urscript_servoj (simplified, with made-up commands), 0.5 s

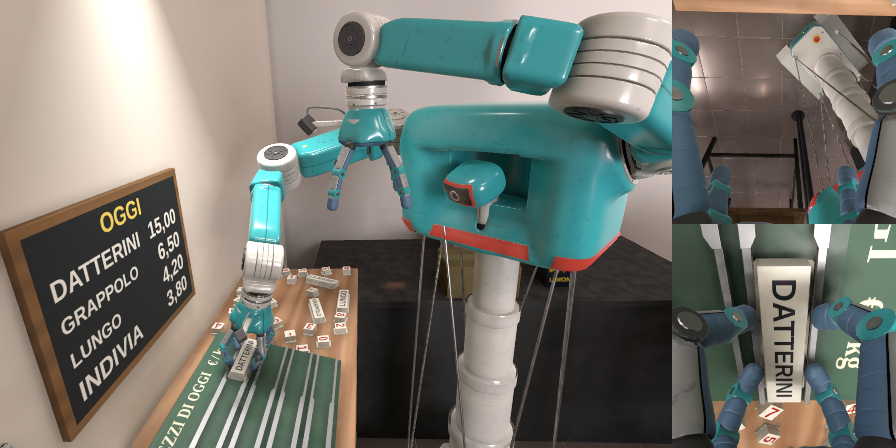R joints 71 41 -90 78 -112 68 -29, 541 -256 84, 18 -20 -96, -4 -98 19, 50, tips 0 -32 122, 33 0 122, 0 31 123, -31 0 122. L joints 106 22 -67 77 -75 100 -11, 418 -25 431, 0 0 -100, 0 -100 0, 126, tips 0 73 123, 73 0 123, 0 -73 123, -73 0 123. Torso joints 572. Base. Camera 846 372 573, -64 -71 -31, -73 68 -4
right: servoj([1.2368, 0.7127, -1.5787, 1.3572, -1.9476, 1.1859, -0.5142])
right: rq_move(154)
right: set_thumb([0.000, -0.032, 0.122])
right: set_index([0.033, 0.000, 0.122])
right: set_middle([0.000, 0.031, 0.123])
right: set_ring([-0.031, 0.000, 0.122])
left: servoj([1.8552, 0.3909, -1.1678, 1.3487, -1.3023, 1.7433, -0.1839])
left: rq_move(0)
left: set_thumb([0.000, 0.073, 0.123])
left: set_index([0.073, 0.000, 0.123])
left: set_middle([0.000, -0.073, 0.123])
left: set_ring([-0.073, 0.000, 0.123])
set_torso([0.572])
set_base([0.000, 0.000, 0.0000])

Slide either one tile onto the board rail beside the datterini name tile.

right: servoj([1.2426, 0.9434, -1.5807, 1.6832, -1.9548, 1.2103, -0.4863])
right: rq_move(151)
right: set_thumb([0.000, -0.032, 0.123])
right: set_index([0.032, 0.000, 0.123])
right: set_middle([0.000, 0.033, 0.124])
right: set_ring([-0.032, 0.000, 0.123])
